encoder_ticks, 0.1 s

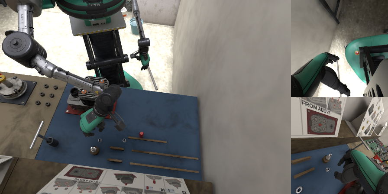R joints 79 15 -84 66 46 -107 127, 582 -126 873, 1 1 -100, 21 -98 -1, 10, tips 15 29 124, 15 65 125, 6 43 74, -10 40 66, -21 39 59. L joints -49 5 0 124 0 -75 34, 74 213 636, -60 -27 -76, -63 -43 65, 96, tips 15 12 123, 21 -106 124, 4 -106 125, -13 -107 122, -28 -104 102. Torso joints 268. Base. Camera 811 -29 1522, -44 20 -87, 31 95 6
2947,2215,1089,2801,2567,831,3487,10,15,29,124,15,65,125,6,43,74,-10,40,66,-21,39,59,1493,2103,2048,3461,2053,1190,2437,96,15,12,123,21,-106,124,4,-106,125,-13,-107,122,-28,-104,102,268,0,0,2048

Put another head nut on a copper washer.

2927,2137,1086,2636,2556,864,3492,10,15,29,124,15,64,125,6,44,74,-10,41,65,-21,39,59,1493,2103,2048,3461,2053,1190,2437,96,15,12,123,21,-106,124,4,-106,125,-13,-107,122,-28,-104,102,268,0,0,2048
